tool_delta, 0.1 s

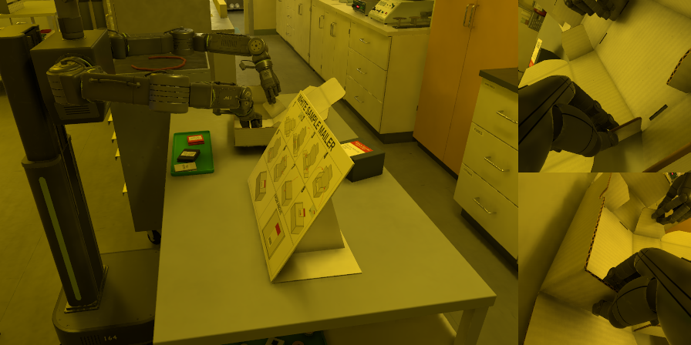R -41 589 1300, 13 99 -3, 22 0 97, 0, tips 12 36 104, 20 43 104, 5 48 104, -8 36 47, -18 35 43. L 34 546 1535, 24 96 13, -15 -10 98, 0, tips 11 -33 104, 19 -42 105, 3 -45 106, -9 -34 54, -18 -33 49. Base. Camera 621, -1 49 87, 100 2 0

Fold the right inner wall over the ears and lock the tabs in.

R500499505501500500500t514538472i495483490m499479486r500499500l500500500 L499500500500500500501t509460472i495520488m500520486r500500498l501500498 B500500500
